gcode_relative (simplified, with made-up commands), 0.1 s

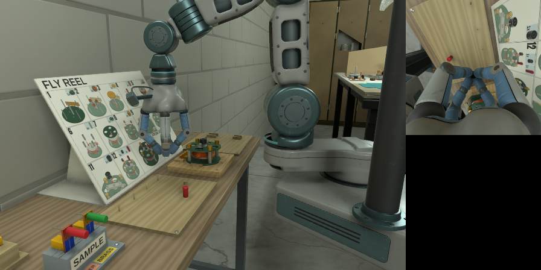R 374 333 101, 0 0 -100, 85 -52 0, 11, tips 0 -16 155, 14 0 154, 0 14 154, -14 0 154. Base. Camera -233 713 317, 75 -62 -25, -64 -77 -1

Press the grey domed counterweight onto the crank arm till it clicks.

G91 G1 X7.9 Y-20.4 Z0.2 A0.0 B0.1 C2.0 S0.0
